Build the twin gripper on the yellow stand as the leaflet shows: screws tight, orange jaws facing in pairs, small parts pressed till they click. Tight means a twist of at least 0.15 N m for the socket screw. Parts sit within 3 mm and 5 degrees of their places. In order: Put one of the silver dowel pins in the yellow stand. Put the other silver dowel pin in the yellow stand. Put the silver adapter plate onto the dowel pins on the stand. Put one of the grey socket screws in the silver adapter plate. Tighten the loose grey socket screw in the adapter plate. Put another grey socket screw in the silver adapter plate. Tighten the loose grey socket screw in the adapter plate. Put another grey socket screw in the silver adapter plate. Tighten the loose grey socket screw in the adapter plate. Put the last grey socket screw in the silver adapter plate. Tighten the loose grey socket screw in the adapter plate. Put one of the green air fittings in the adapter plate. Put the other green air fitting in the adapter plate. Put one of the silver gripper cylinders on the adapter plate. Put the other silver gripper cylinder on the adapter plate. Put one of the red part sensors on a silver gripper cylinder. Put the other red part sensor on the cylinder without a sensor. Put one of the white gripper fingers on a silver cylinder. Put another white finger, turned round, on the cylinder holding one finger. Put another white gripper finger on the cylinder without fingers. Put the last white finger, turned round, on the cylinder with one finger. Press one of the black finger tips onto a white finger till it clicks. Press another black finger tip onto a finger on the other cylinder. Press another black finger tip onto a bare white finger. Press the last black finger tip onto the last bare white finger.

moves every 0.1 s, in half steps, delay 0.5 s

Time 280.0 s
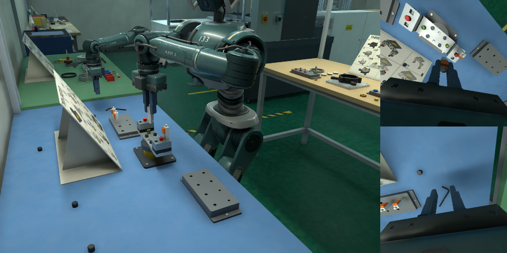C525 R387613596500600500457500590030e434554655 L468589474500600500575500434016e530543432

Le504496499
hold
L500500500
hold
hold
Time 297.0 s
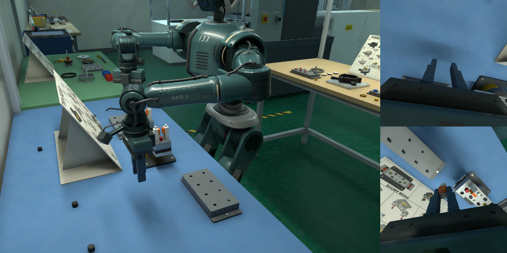C525 R444598518500600500597500475015e424549591 L465613417500600500457500590033e539551430

R519514473500552500500
R510524484500532500500
R505530494500512500500
R500520500
hold
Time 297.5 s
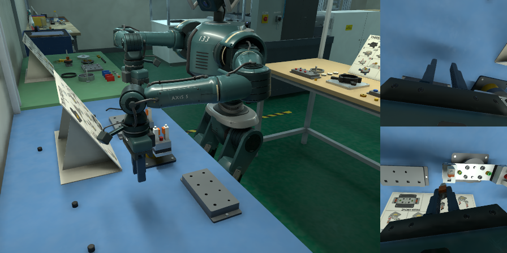C525 R451594507500600500559500420015e428545579 L465613417500600500457500590033e539551430

hold
R500504500498500501500
R498508499
R498514499
R500520500
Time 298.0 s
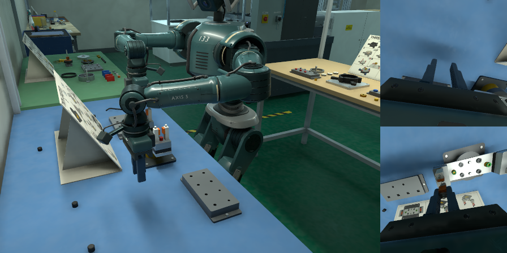C525 R453600504500600500542500409015e430548575 L465613417500600500457500590033e539551430

R501524502
R500526500
hold
R499508498
hold
hold
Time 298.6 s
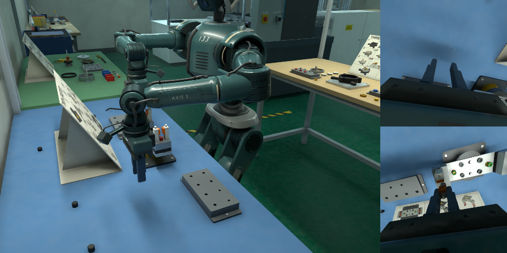C525 R453602504500600500542500409015e430549575 L465613417500600500457500590033e539551430

R500508500500500500514
R500508500500500500508
hold
hold
R500492500
R499480498
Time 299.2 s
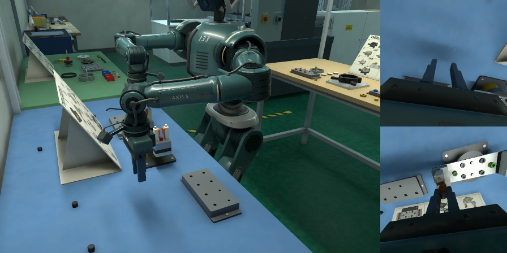C525 R453605504500600500542500409015e430550575 L465612417500600500457500590033e539551430

R499466498
R500454500
R494454508500500500509
R483462520
R465480538
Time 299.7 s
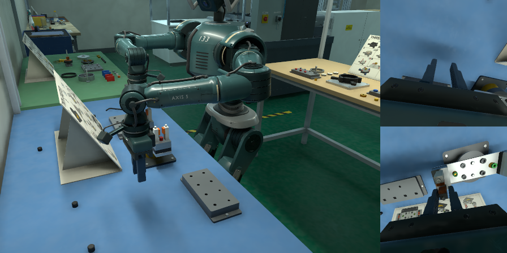C525 R453606504500600500542500409023e430550576 L465613417500600500457500590033e539551430

R444500558
R428516574
R422526580
R420532582
R419534585
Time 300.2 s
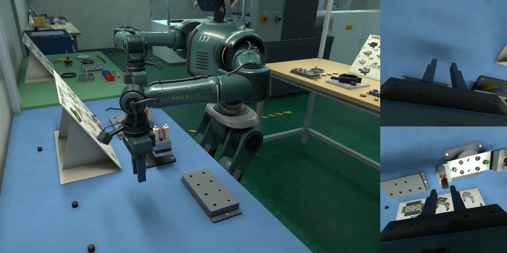C525 R451595506500600500542500409032e429545578 L465613417500600500457500590033e539551430

R419534585
R420534582
R420532582
R420532582
R420532582
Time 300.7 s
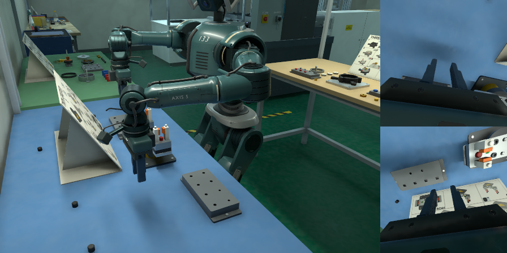C525 R433599525500600499542499409032e422548600 L465613417500600500457500590033e539551430

R420534582
R422534582
R425536579
R433540570
R447544553
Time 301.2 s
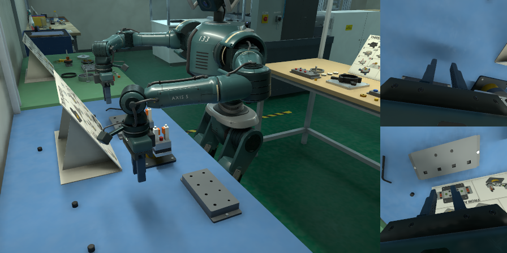C525 R411608549500600500542500409032e422553623 L465613417500600500457500590033e539551430

R468544533
R485542513
R495530504
R498514501
hold
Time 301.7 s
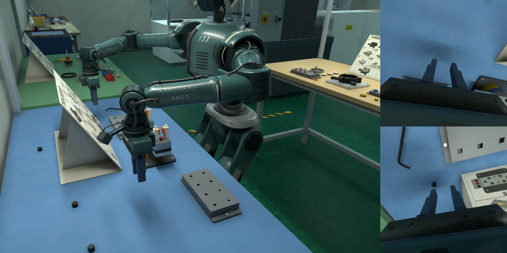C525 R390618570500600500543500409032e425557636 L465613417500600500457500590033e539551430

hold
hold
R502510501
R503522503
R501532504
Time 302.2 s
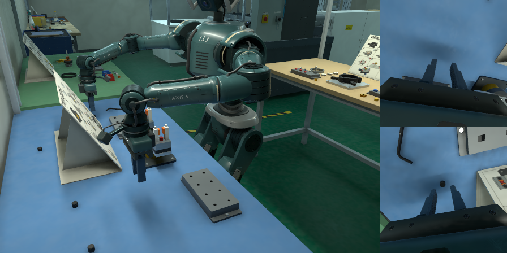C525 R386627575500600500543500410032e426561637 L465613417500600500457500590033e539551430

R501538504
R502536501
R500526500500500500468
R500514500
hold
hold
